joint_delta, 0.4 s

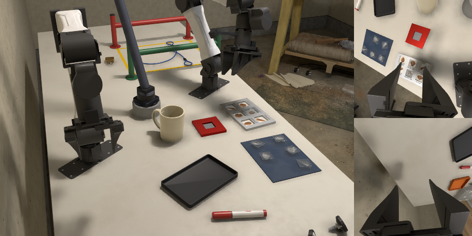R joints -31 -28 117 69 89 1, 227 -395 961, 34 -19 -92, 52 85 2, 75. L joints 7 -33 126 71 68 77, 219 177 964, 21 -40 -89, -88 31 -35, 53. Camera 846 -825 1514, -55 64 -53, 76 65 0

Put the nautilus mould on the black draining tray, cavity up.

L450494528412496217501
